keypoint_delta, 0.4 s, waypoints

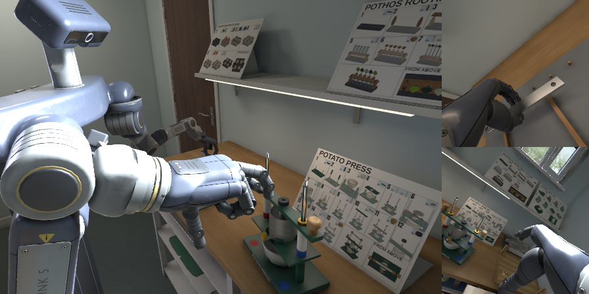R 3 235 331, 35 90 26, 81 -43 39, 96, tips 15 -12 123, 24 105 124, 7 106 126, -10 40 66, -21 39 60. L -89 608 1414, 0 100 0, -84 0 -55, 18, tips 15 -31 124, 24 -64 125, 7 -63 126, -10 -43 56, -22 -42 51. Base. Camera 675, -2 37 93, 100 6 0

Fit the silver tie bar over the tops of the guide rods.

R500500499503498503496502499t500500500i500500500m500500500r500500499l500500500 L524460437513499507488499490t501490497i499504499m500506498r500499500l501501500 B500500500
